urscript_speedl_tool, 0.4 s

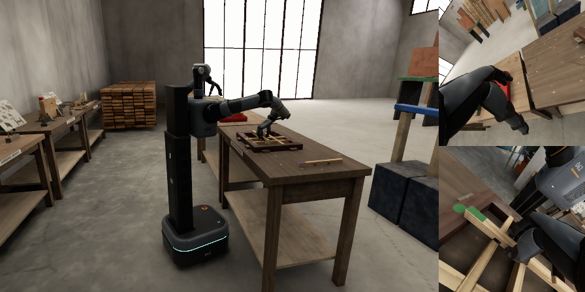R 322 488 1771, 1 100 1, -96 1 -29, 13, tips 16 31 123, 25 61 124, 6 60 124, -14 59 121. L -35 240 2319, 0 100 0, -86 0 -51, 96, tips 17 13 122, 29 -106 123, 6 -107 125, -18 -107 121. Base. Camera 542, 0 30 96, 100 0 0

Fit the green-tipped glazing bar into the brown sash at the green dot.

speedl(in_tool([0.002, -0.003, 0.011, -0.01, -0.02, 0.00]), a=5) # right
rq_move(254) # right
set_thumb([0.002, 0.004, 0.000]) # right
set_index([0.000, 0.000, 0.000]) # right
set_middle([0.000, 0.003, 0.002]) # right
set_ring([0.000, 0.000, 0.000]) # right
speedl(in_tool([0.000, 0.000, 0.000, 0.00, 0.00, 0.00]), a=5) # left
rq_move(0) # left
set_thumb([0.000, 0.000, 0.000]) # left
set_index([0.000, 0.000, 0.000]) # left
set_middle([0.000, 0.000, 0.000]) # left
set_ring([0.000, 0.000, 0.000]) # left
set_base([0.000, 0.000, 0.000])
